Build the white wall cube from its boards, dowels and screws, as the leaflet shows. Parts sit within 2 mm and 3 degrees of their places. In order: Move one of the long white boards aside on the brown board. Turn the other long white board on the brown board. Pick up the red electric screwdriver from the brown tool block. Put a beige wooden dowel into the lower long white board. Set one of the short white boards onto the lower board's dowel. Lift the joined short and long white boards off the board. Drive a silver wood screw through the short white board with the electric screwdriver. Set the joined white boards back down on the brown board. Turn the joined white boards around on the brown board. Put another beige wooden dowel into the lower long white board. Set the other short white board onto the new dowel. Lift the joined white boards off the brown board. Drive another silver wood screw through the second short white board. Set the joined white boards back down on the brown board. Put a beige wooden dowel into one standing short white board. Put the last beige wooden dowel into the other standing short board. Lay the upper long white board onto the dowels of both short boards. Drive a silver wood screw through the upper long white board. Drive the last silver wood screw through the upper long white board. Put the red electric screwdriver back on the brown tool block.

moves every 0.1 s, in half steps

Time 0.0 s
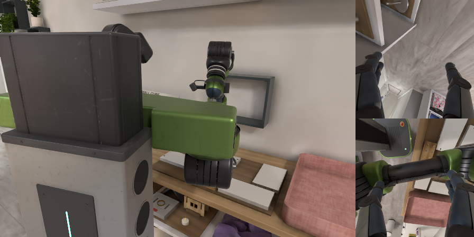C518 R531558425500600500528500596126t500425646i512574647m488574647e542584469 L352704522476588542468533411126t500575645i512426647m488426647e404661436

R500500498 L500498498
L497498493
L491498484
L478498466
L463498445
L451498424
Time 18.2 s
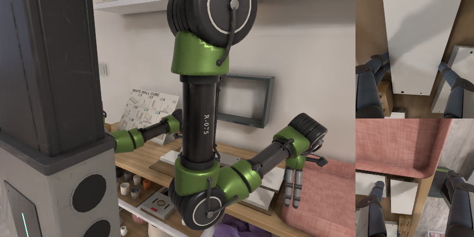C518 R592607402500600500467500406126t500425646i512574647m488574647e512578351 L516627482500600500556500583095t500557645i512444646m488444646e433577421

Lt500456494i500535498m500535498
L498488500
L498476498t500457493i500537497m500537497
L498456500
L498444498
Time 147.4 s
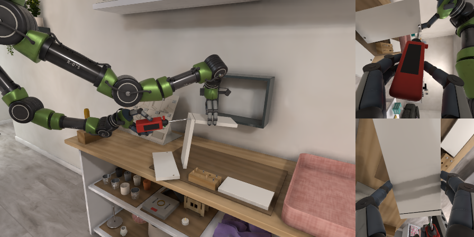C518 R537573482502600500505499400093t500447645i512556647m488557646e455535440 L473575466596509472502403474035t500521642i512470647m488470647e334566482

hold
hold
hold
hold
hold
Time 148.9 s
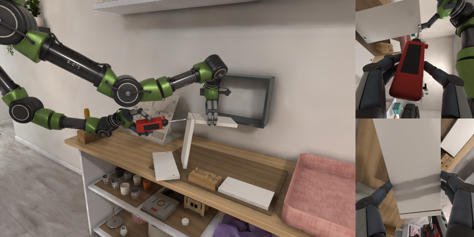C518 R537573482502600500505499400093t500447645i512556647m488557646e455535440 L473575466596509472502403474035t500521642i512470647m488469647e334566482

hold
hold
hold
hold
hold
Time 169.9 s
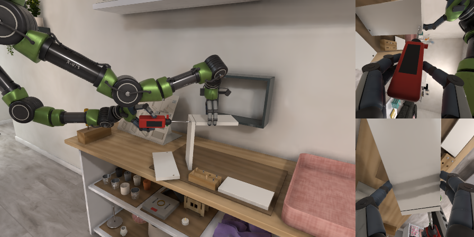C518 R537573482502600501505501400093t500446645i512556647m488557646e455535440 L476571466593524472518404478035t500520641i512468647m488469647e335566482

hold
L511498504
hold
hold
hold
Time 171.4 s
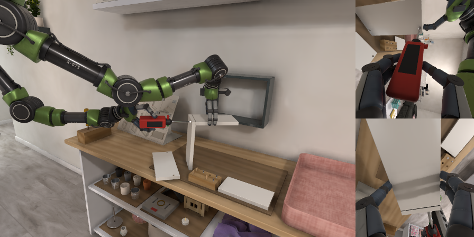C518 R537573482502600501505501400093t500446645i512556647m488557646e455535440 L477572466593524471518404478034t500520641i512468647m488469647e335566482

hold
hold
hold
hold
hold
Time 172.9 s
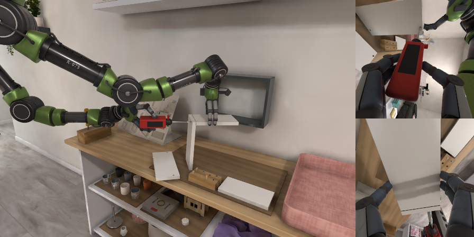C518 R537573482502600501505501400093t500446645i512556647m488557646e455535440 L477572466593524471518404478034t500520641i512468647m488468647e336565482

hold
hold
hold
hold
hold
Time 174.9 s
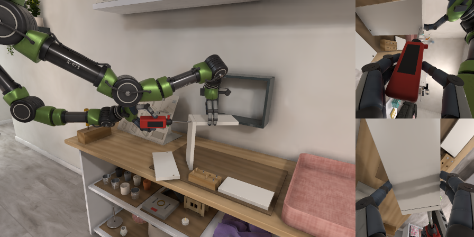C518 R537573482502600501505500400093t500446645i512556647m488557646e455535440 L477572466592524471518404478034t500519641i512467647m488468647e336565482

L511496504
hold
hold
hold
L512496502
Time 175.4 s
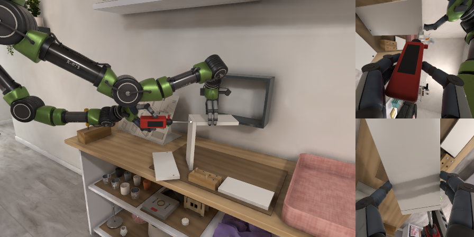C518 R537573482502600501505501400093t500446645i512556647m488557646e455535440 L477572467592524471518404478034t500519641i512467647m488468647e336565482

hold
hold
hold
L511496504
hold
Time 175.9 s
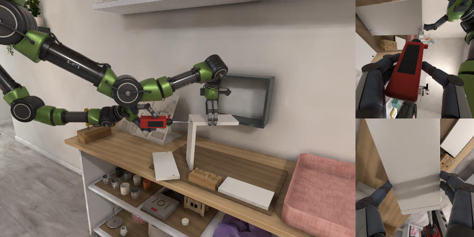C518 R537573482502600501505501400093t500446645i512556647m488557646e455535440 L478572467592524471518404478034t500519641i512467647m488468647e336565482

L511496504504498501500
hold
hold
hold
hold
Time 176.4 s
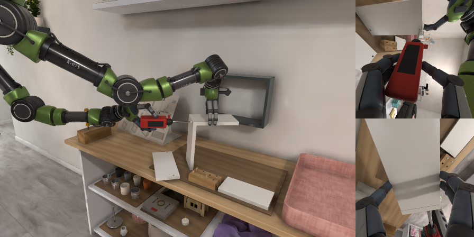C518 R537572482502600501505501400093t500446645i512556647m488557646e455535440 L478571467592525471519404478034t500519641i512467647m488468647e336565482

hold
hold
hold
hold
hold
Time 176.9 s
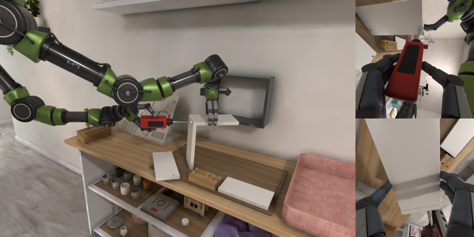C518 R537572482502600501505501400093t500446645i512556647m488557646e455535440 L478571467592525471519404478034t500519641i512467647m488468647e336565482

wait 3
L512498502
L512498502504498501500
hold
L511496504
hold
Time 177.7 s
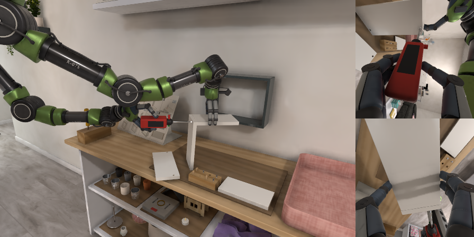C518 R537572482502600501505501400093t500446645i512556647m488557646e455535440 L478571467593525471519404478034t500519640i512467647m488468647e337565482

L513496504
hold
hold
hold
hold
hold
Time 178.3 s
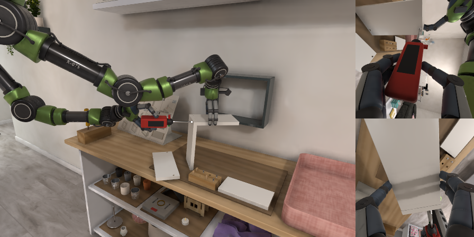C518 R537572482502600501505501400094t500446645i512556647m488558646e455535440 L478571467592525471519404479034t500519640i512467647m488468647e337565482

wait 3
L513498504
hold
hold
L513498504
L514498502
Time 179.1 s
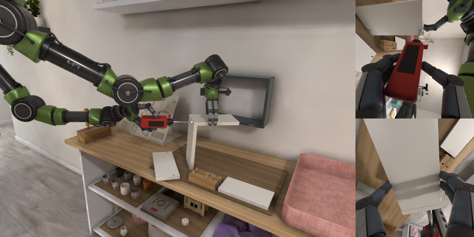C518 R537572482502600501506501400094t500446645i512555647m488558646e455535440 L478571467592525471519404479034t500519640i512467647m488468647e337564482

hold
L514498502
hold
L515498505
hold
L513496504
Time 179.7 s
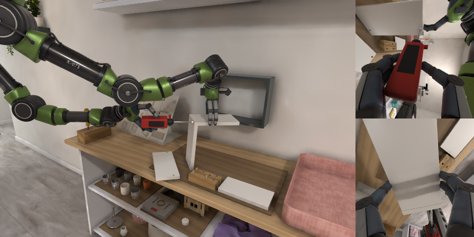C518 R537572482502600501506501400094t500446645i512555647m488558646e455535440 L479572467592524471519404479034t500519640i512467647m488468647e338564482

hold
hold
hold
L509498504
L506498503
L500498502
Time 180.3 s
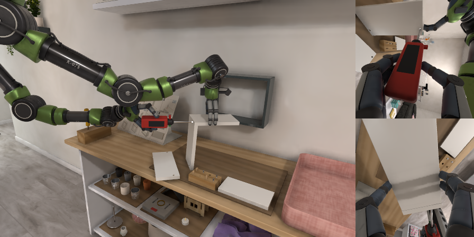C518 R537572482502600501506501400094t500446645i512555647m488558646e455535440 L479571467592524471519404479034t500519640i512467647m488468647e337564482

L492496499
L482498497
L470498495
L457498492
L445498490
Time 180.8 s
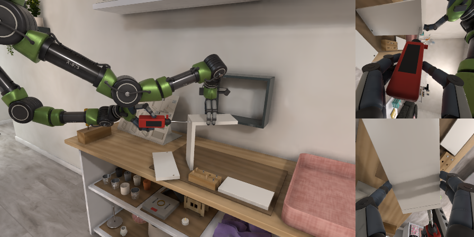C518 R536572482501600500504500400094t500446645i512555647m488558646e455535440 L475571467593525472519404477035t500520641i512468647m488468647e333567482

L446498492
L456496494
L472496495
L484496497500500500500
hold
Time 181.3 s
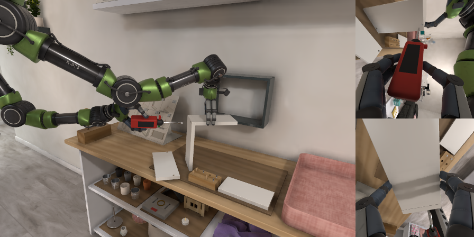C518 R535573482500600499504499400094t500446645i512555647m488558646e455535440 L467571465593526472519405477035t500520642i512468647m488468647e326570481

hold
hold
R486494499501500496500 L488492508
R472492499500500490500 L476486520
R447486499502500478500 L456476543
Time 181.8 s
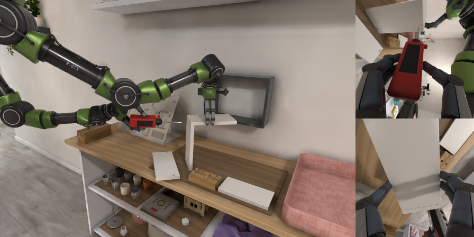C518 R534572482503600499504499400094t500446645i512555647m488558646e453538440 L466571467593526472520405477035t500520642i512468647m488468647e324571481

R425480497501500470500 L436466562
R408478494503500462500 L417456579
R398480490505500458500 L407450589
R395486485506500456500 L402448594
R395492485508500457500 L401448596
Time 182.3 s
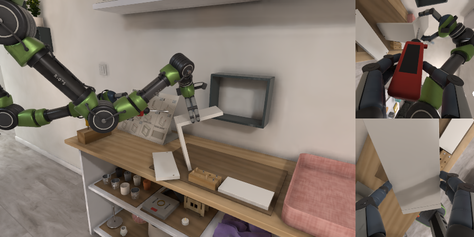C518 R517569480530595501504500400094t500446645i512555647m488558646e434558437 L450562483593526472520405477035t500520642i512468647m488468647e312575484

R397498484508500457500 L406450593
R397504484508500457500 L414454584
R397512484508500457500 L431462567
R399518484508498457500 L449474548
R401524484508498455500 L471484527
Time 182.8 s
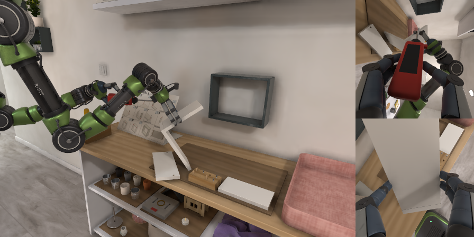C518 R498571477557582506505504400094t500446645i512555647m488558646e406574429 L435555498593526472520405477035t500520642i512468647m488468647e302577485

R406528483508498455500 L485492514
R414536482508496455500
R428540485508496455500 Lt500470485i500534488m500533488
R457546490508496455500
R489548494508498457500
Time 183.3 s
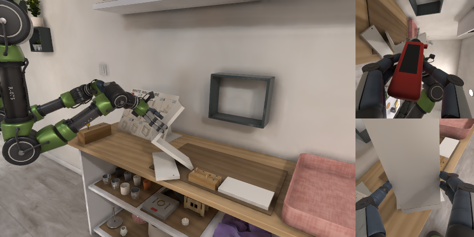C518 R485578475579561511508507401094t500446645i512555647m488558646e374578414 L434554499593526472520405477035t500520642i512468647m488468647e302577486

R524552500507498459500
R554554506507498461500
R574554509507498463500
R583550511508498465500
R585552511508498467500
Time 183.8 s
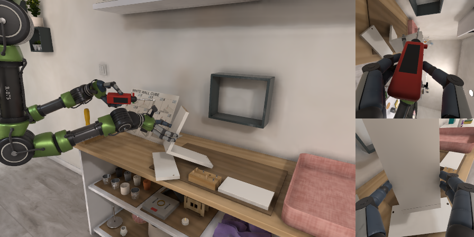C518 R497589477591538515512509401094t500446645i512555647m488558646e370578413 L434554499593526472520405477035t500520642i512468647m488468647e302577486

R583554513508498467500
R569558510506498467500
R555560508506498467500
R532558504506500469500
R512552500505500470500
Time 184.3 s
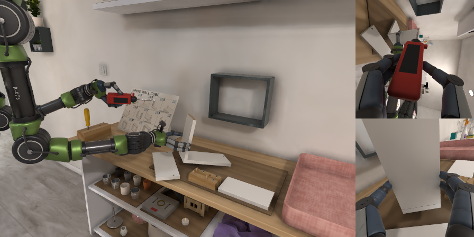C518 R509600479597516517516511402094t500446645i512555647m488558646e380578417 L435554499593526472520405477035t500520642i512468647m488468647e302577485

R496544497505500474500
R489538496504500478500
R487534496504500480500
R487530496505502483500
R489524496504502487500
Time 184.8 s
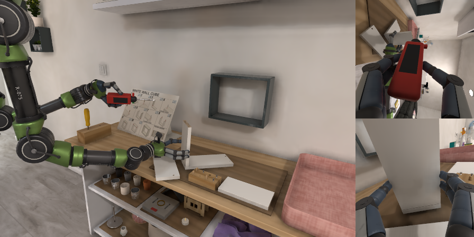C518 R508608479598501517517511402094t500446645i512555647m488558646e382578418 L434554499593526472520405477035t500520642i512468647m488468647e302577485

R491516496502502490500
hold
hold
R496500499
Lt500469484i500534489
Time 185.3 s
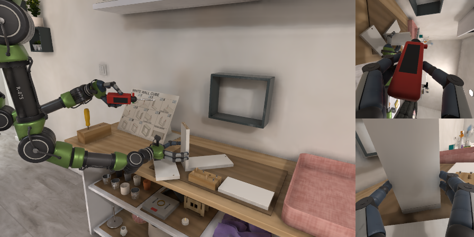C518 R507610478599498517517511402094t500446645i512555647m488558646e383578419 L434554499593526472520405477035t500520642i512468647m488468647e302577485

hold
hold
hold
hold
Rt500522500i500482501m500481501
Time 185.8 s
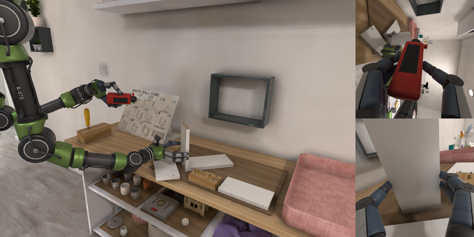C518 R507610478599498517517511402094t500446645i512556647m488558646e383578419 L434554499593526472520405477035t500520641i512468647m488468647e302577486

Rt500499500i500500501m500500501
Rt500499500i500501500m500501500
Rt500498500i500502500m500502500
R498498500500500498500t500497500i500503500m500503500
Rt500490500i500508500m500507500
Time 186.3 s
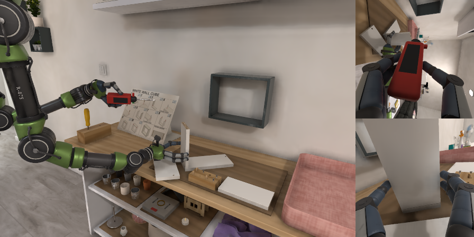C518 R507610478599498517517511402102t500442645i512560647m488562647e383578419 L434554499593526472520405477035t500520641i512468647m488468647e302577486

Rt500487500i500511500m500510500
Rt500491500i500506499m500505500
Rm500501500
Rt500500501m500498500
R492498499
R484498497
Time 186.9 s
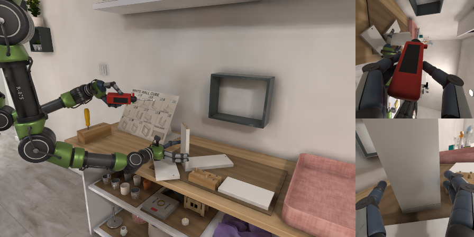C518 R507610478599497517517511402119t500431646i512567646m488567647e383578419 L434554499593526472520405477035t500520641i512468647m488468647e302577485

R470498495
R457496492
R449498489
R455498490
R467498492
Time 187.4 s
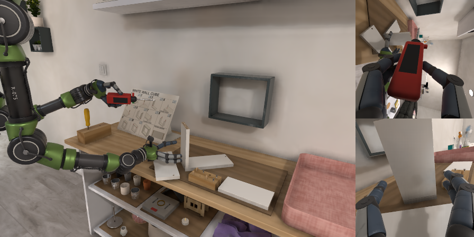C518 R499610477599497517517511402119t500431646i512567646m488567647e377578416 L434554499593526472520405477035t500520641i512468647m488468647e302577485

R480496496500500500500
R490498498
hold
hold
hold
R498496500499500504500 L484494509500498498500
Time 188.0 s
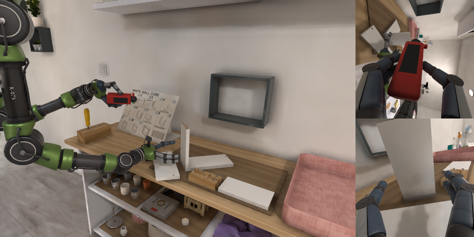C518 R498610477599498517517511402119t500431646i512567646m488567647e375578415 L434554499593526472520405477035t500520641i512468647m488468647e302577486

R496492501499500508500 L471492523500494498500
R495486503495500515500 L445486547501486496500
R493482505494500521500 L423482567503480494500
R493480505493500525500 L403476586503474494500t500469483m500533489
R493478505493500527500 L393474597503470494500
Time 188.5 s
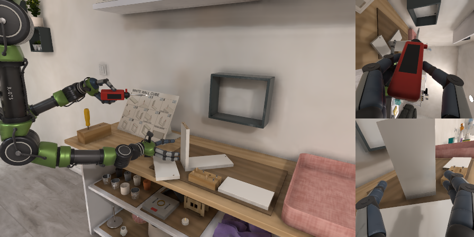C518 R497608478598510517516510402119t500431646i512567646m488567647e372578414 L422552511596524483520404478035t500520641i512468647m488468647e294578483

R495480505493500527500 L388472602503466494500
R495480503493500527500 L388474602503464494500
R495480503493500527500 L391474598505464495500
R495480505493500527500 L400476592505466495500
R495478507492500531500 L418478575503472496500
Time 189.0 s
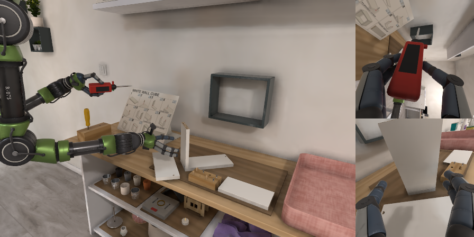C518 R496605479594529517515508401119t500431646i512567646m488567647e371578413 L401547531598521506521404480035t500520641i512468647m488468647e283578475

R497476508492500535500 L439484554503480496500
R496470509490500545500 L464490530500488498500
R494464509487498552500
R494454513484498564500
R493448515483498574500
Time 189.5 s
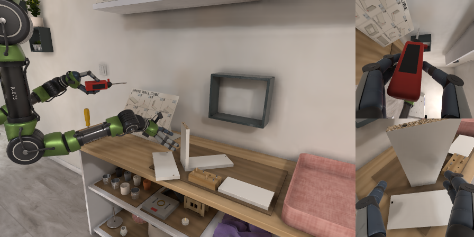C518 R495599482579559515515505401119t500431646i512567646m488567647e376578416 L395546537597520513522404482035t500520641i512468647m488468647e281578472

R491440519482498580500 L498498500
R488434520479498584500
R487424526481496586500
R486416530480494588500
R483404538483494584500
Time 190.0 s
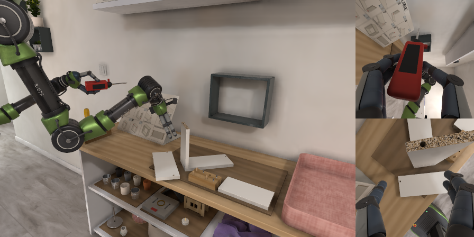C518 R492587487534594506516501401119t500431646i512567646m488567647e404574430 L395546537597520513522404482035t500520641i512468647m488468647e281578472

R481398539484492576500
R479406537489494559500
R483426529493494541500
R487452518
R492474509498498512500
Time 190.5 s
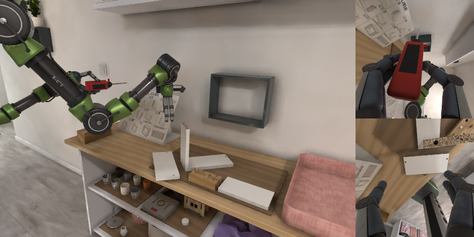C518 R489572493501600500520500402119t500431646i512567646m488567647e426562442 L396546537597520513522404482035t500520641i512468647m488468647e281578472

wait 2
R498498500
hold
Lt500468482
hold
B502493500
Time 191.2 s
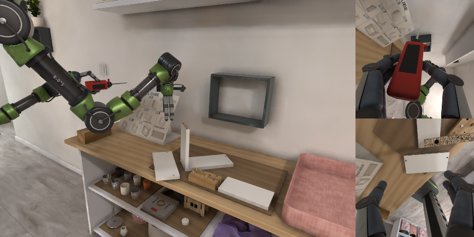C518 R489571494500600500520500402119t500431646i512567646m488567647e427561442 L396546537597520513522404482035t500520641i512468647m488468647e281578472

B504482500
B507468500
B510457500
B512447501
B514441501
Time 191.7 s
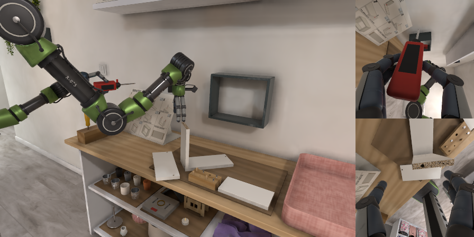C518 R505571487500600500520500402119t500431646i512567646m488567647e444561436 L412546531597520513522404482035t500520641i512468647m488468647e298578466

B514439501
B514440500
B512444500
B511451500
B509462500
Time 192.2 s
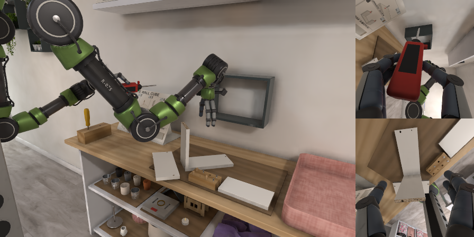C518 R534572476499600500520500402119t500431646i512567646m488567647e472561425 L441546519597520513522404482035t500520641i512468647m488468647e326578454

B506473500
B503486500
hold
hold
hold
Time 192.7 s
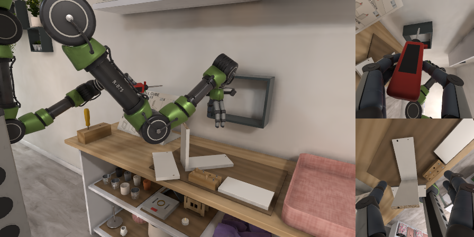C518 R540571474500600500520500402119t500431646i512567646m488567647e479561422 L447546517597519513522404482035t500520641i512468647m488468647e333578451

hold
hold
hold
hold
hold
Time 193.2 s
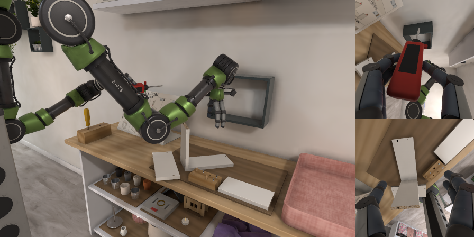C518 R541571473500600500520500402119t500431646i512567646m488567647e479561422 L447546516597520513522404482035t500520641i512468647m488468647e333578452

hold
hold
hold
hold
R493514503i500498501m500499500
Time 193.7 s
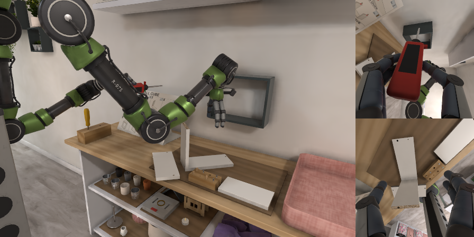C518 R540571474500600500520500402119t500431646i512567646m488567647e479561422 L447546517597520513522404482035t500520641i512468647m488468647e333578452

R487532506t500506502i500494502m500495502
R475566514t500503500i500498500m500498500
R466596518t500506501i500494501m500495501
R461622525t500514502i500489502m500489502
R456638529t500501500i500499500m500499500
